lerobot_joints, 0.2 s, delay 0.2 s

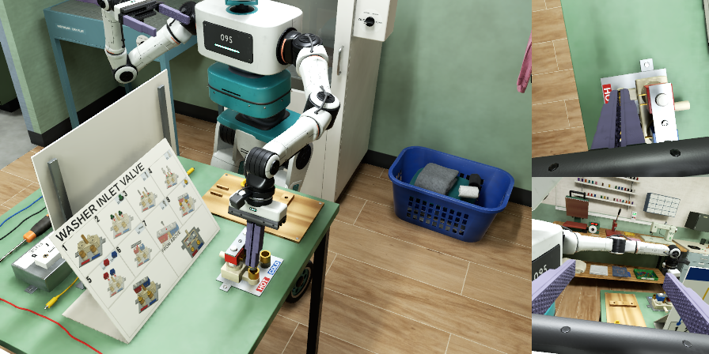R joints 45 34 5 128 -60 80 -12, 306 -82 429, -2 99 -12, 100 3 3, 128. L joints 81 44 -71 42 -105 81 7, 637 489 73, 21 4 -98, 18 -98 0, 3. Torso joints 378. Base. Camera 1347 1070 992, -64 -49 -59, -61 79 0
{"right_j1.pos": 45.2, "right_j2.pos": 33.8, "right_j3.pos": 4.8, "right_j4.pos": 128.1, "right_j5.pos": -59.6, "right_j6.pos": 80.2, "right_j7.pos": -11.9, "right_grip.pos": 100, "left_j1.pos": 80.9, "left_j2.pos": 43.7, "left_j3.pos": -71.4, "left_j4.pos": 41.8, "left_j5.pos": -105.3, "left_j6.pos": 81.1, "left_j7.pos": 7.1, "left_grip.pos": 2, "t1.pos": 378.0, "forward.pos": 0.0, "left.pos": 0.0, "turn_left.pos": 0.0}

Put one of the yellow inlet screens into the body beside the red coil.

{"right_j1.pos": 45.2, "right_j2.pos": 33.8, "right_j3.pos": 4.8, "right_j4.pos": 128.1, "right_j5.pos": -59.6, "right_j6.pos": 80.2, "right_j7.pos": -11.9, "right_grip.pos": 100, "left_j1.pos": 80.6, "left_j2.pos": 43.6, "left_j3.pos": -71.4, "left_j4.pos": 41.8, "left_j5.pos": -105.3, "left_j6.pos": 80.8, "left_j7.pos": 7.1, "left_grip.pos": 0, "t1.pos": 378.0, "forward.pos": -0.2, "left.pos": 0.0, "turn_left.pos": 0.0}
